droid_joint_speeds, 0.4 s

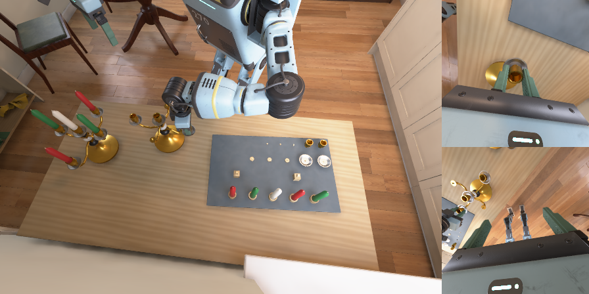R joints 126 20 -71 85 -79 114 -111, 490 -93 404, 0 0 -100, 0 -100 0, 110. L joints 113 48 -98 110 87 -83 -163, 470 230 146, 1 0 -100, 70 71 1, 28. Torso joints 441. Base. Camera 659 614 837, -29 -31 -91, -69 72 -3

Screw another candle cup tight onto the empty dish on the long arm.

[-0.01, 0.00, -0.01, 0.00, 0.00, -0.01, 0.00, 0.00, -0.01, 0.00, -0.01, -0.01, 0.00, 0.02, 0.72, 0.61, 0.003, 0.000, 0.000, 0.000]
